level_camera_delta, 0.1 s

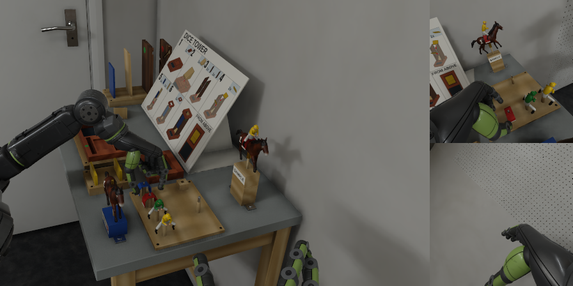R 73 346 334, 8 -14 99, 93 -34 -12, 96, tips 15 -12 123, 21 106 124, 4 106 125, -13 107 122, -28 104 102. L -97 595 775, 15 94 -32, -90 0 -43, 26, tips 15 -18 124, 15 -75 126, 7 -43 74, -10 -40 66, -21 -39 60. Camera 655, 5 51 86, 100 -10 0

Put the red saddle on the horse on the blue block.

R500500500500500500500 L503513495500500500501t500500500m500500500r500500500l500500500
